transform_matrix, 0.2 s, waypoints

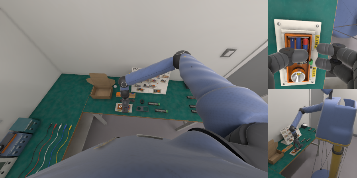R 498 38 50, -14 3 -99, -98 16 14, 13, tips 0 -19 159, 15 16 160, -15 16 160. Base. Head -5 55. Camera 129 -10 934, 57 -5 -82, -9 -100 0
matrix: -0.165 -0.976 -0.142 0.498 -0.986 0.163 0.025 0.038 -0.001 0.144 -0.990 0.050; gripper: 0.013; thumb: 0.000 -0.019 0.159; index: 0.015 0.016 0.160; middle: -0.015 0.016 0.160
base: 0.000 0.000 0.000
head: -0.087 0.960

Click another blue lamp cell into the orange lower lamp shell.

matrix: -0.165 -0.982 -0.097 0.504 -0.986 0.165 0.013 0.037 0.003 0.097 -0.995 0.048; gripper: 0.012; thumb: 0.000 -0.018 0.158; index: 0.015 0.015 0.159; middle: -0.015 0.015 0.160
